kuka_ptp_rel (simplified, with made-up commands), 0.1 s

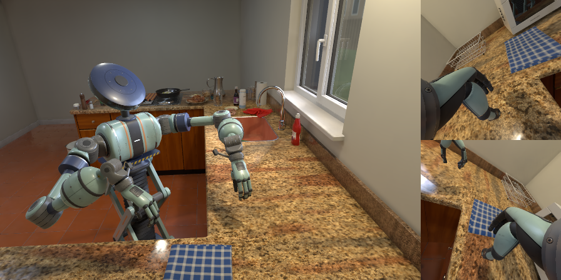R joints 62 52 -38 114 66 -91 27, 544 -246 153, 0 0 -100, 94 34 0, 46, tips 15 16 124, 21 77 125, 4 78 125, -12 77 122. L joints 100 34 -96 81 85 -53 21, 680 119 127, 3 -2 -100, -86 50 -3, 46, tips 15 -16 124, 21 -77 125, 4 -78 125, -12 -76 122. Torso joints 387. Camera 1242 -621 771, -64 66 -39, 73 68 -3

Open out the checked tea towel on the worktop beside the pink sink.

R: PTP_REL {A1 0.92, A2 -3.17, A3 -1.36, A4 -3.95, A5 -1.10, A6 1.32, A7 -2.87}
R: GRIP(38.9)
R: SET_thumb({thumb_x 0.0, thumb_y 3.8, thumb_z -0.6})
L: PTP_REL {A1 0.08, A2 0.06, A3 -0.02, A4 0.21, A5 -0.09, A6 -0.03, A7 0.18}
L: GRIP(38.3)
L: SET_thumb({thumb_x 0.6, thumb_y -6.0, thumb_z -1.1})
L: SET_index({index_x 0.0, index_y 1.8, index_z -0.5})
